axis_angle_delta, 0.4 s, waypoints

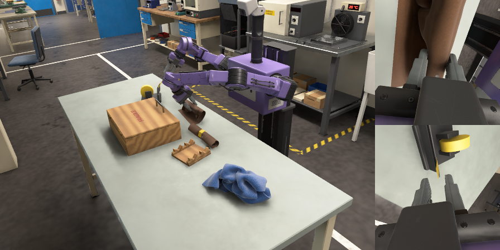R 428 -378 1038, 56 -23 -79, 73 -31 61, 26. L 440 -61 938, -52 -2 -85, -85 -2 52, 33. Base. Camera 1118 1264 1644, -38 -79 -48, -88 47 -8

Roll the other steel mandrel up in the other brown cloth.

right position: -0.1 0.0 0.0
left position: -0.7 1.1 0.5; rotation: 0.07 1.00 -0.02 4.6; gripper: 0.0
base: 0.0 0.0 0.0
